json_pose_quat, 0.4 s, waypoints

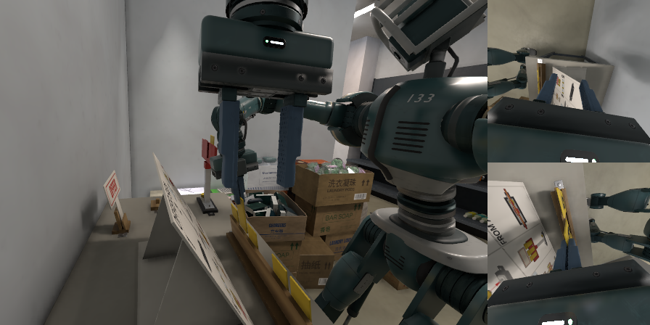R 461 -83 164, -21 -3 -98, -96 -16 21, 2. L 520 266 326, -1 11 -99, 100 4 0, 44. Base. Camera 578 460 377, -21 -96 -20, -98 20 7
{"right": {"position": [0.461, -0.083, 0.164], "rotation": [0.078, 0.759, -0.642, -0.071], "gripper": 0.002}, "left": {"position": [0.520, 0.266, 0.326], "rotation": [0.041, -0.691, -0.720, -0.038], "gripper": 0.044}, "base": [0.000, 0.000, 0.000]}

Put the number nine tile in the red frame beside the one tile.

{"right": {"position": [0.417, -0.162, 0.283], "rotation": [0.054, 0.762, -0.644, -0.050], "gripper": 0.000}}
